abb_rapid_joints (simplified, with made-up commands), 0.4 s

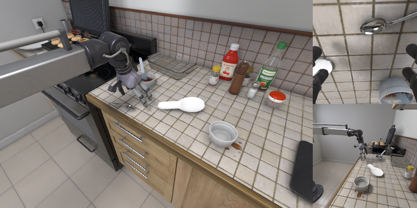R joints -2 216 264 3 -74 -95, 1076 50 69, 27 6 -96, -12 99 3, 112, tips 18 -65 147, 18 63 147, -18 63 147, -18 -63 147. Torso joints 889. Camera 762 -383 476, 54 53 -66, 69 -72 -2
MoveAbsJ [-2.2,216.3,264.1,2.8,-74.3,-94.9], v10, fine, tool0;
g_MoveTo 112.0;
Set_thumb [18.4,-65.0,146.6];
Set_index [18.4,63.0,147.0];
Set_middle [-18.4,63.0,147.0];
Set_ring [-18.4,-63.0,147.0];
Set_torso [889.0];

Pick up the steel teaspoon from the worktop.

MoveAbsJ [-4.3,236.4,283.0,5.4,-62.5,-98.7], v300, fine, tool0;
g_MoveTo 110.0;
Set_thumb [18.4,-63.0,146.6];
Set_index [18.4,63.1,146.4];
Set_middle [-18.4,63.1,146.4];
Set_ring [-18.4,-63.1,146.4];
Set_torso [887.9];
